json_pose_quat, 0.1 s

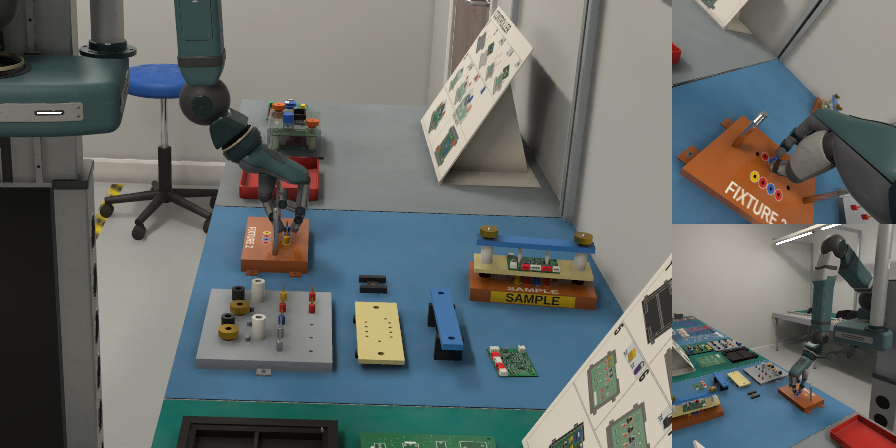R 101 453 41, 1 6 -100, 12 99 6, 1, tips 15 36 124, 17 59 126, 7 45 63. Base. Camera 1737 320 679, -93 12 -36, 11 99 4
{"arm": {"position": [0.101, 0.453, 0.041], "rotation": [0.004, 0.060, 0.998, 0.031], "gripper": 0.001, "thumb": [0.015, 0.036, 0.124], "index": [0.017, 0.059, 0.126], "middle": [0.007, 0.045, 0.063]}, "base": [0.000, 0.000, 0.000]}

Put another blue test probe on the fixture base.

{"arm": {"position": [0.101, 0.451, 0.051], "gripper": 0.009, "thumb": [0.015, 0.030, 0.124], "index": [0.016, 0.064, 0.125], "middle": [0.007, 0.043, 0.069]}}
